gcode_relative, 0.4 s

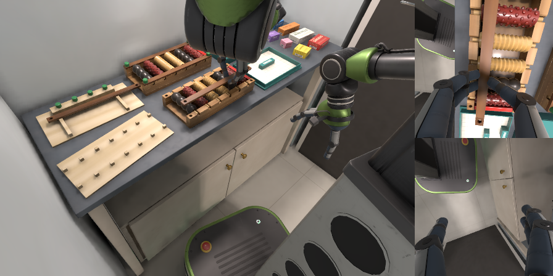R 176 -212 804, 21 3 -98, 97 10 21, 126, tips 0 -75 146, 12 74 147, -12 74 147. L 441 -56 885, -3 8 -100, 95 30 0, 11, tips 0 14 144, 12 -15 146, -12 -14 146. Base. Camera -121 314 1350, 57 -31 -76, -43 -90 5

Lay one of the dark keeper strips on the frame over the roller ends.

T2 G91 G1 X-20.9 Y-5.4 Z-17.4 A0.1 B-0.4 C0.5 S0.2
